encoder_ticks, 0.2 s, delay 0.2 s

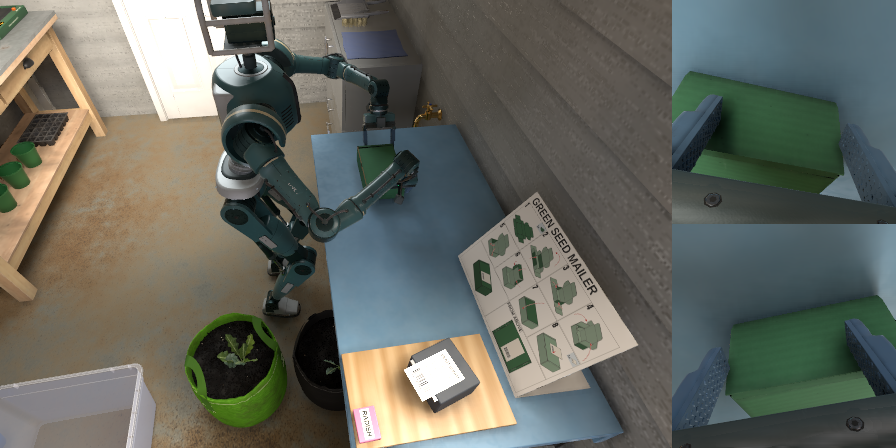R joints 53 43 -48 96 84 -92 -54, 475 -176 55, -4 40 -91, -99 -11 0, 90. L joints 63 38 -68 105 81 -77 -24, 449 70 53, 4 -41 -91, 100 10 0, 91. Torso joints 390. Base. Camera 273 -1117 975, 1 65 -76, 100 -1 0
2647,2537,1505,3137,3005,999,1431,90,2768,2482,1278,3244,2965,1167,1780,91,390,0,0,2048

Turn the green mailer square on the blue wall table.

2765,2410,1456,2842,3011,906,1078,90,2749,2448,1257,3357,2807,1160,2154,91,390,0,0,2048
